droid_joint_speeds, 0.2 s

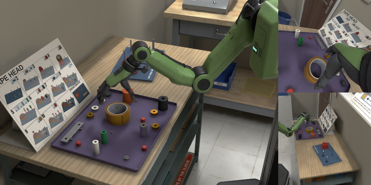R joints 34 -4 93 -90 -5, 630 -122 97, 0 0 -100, 99 10 0, 96, tips 15 -18 120, 21 111 121, 4 112 122, -13 113 118. Torso joints 687. Base. Camera 671 1121 918, -9 -84 -54, -99 12 -2

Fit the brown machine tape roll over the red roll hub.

[0.01, 0.00, -0.02, 0.01, -0.01, 0.00, 0.000, 0.000, 0.000, 0.000, 0.000, 0.000, 0.000, 0.000, 0.000, 0.000, 0.000, 0.000, 0.000, 0.000, 0.000, 0.00]
